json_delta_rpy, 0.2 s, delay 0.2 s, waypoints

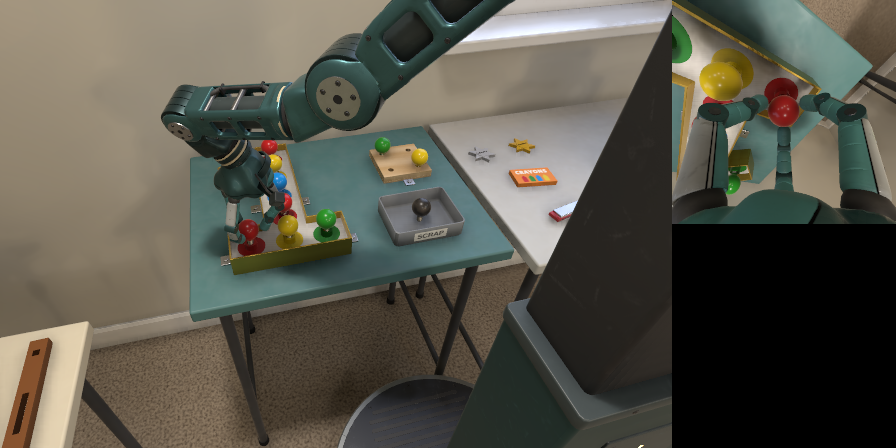R 353 341 84, 0 9 -100, 1 100 9, 44, tips 0 -30 153, 26 15 152, -26 15 153. Base. Camera -258 323 637, 71 -18 -68, -25 -97 -1

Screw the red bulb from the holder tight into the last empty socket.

{"arm": {"position": {"x": -0.4, "y": 0.2, "z": -0.8}, "rotation": {"roll": -0.3, "pitch": -0.2, "yaw": 49.4}, "thumb": {"thumb_x": 0.0, "thumb_y": 0.4, "thumb_z": 0.0}, "index": {"index_x": 0.4, "index_y": -0.4, "index_z": -0.1}, "middle": {"middle_x": 0.4, "middle_y": -0.1, "middle_z": -0.1}}}
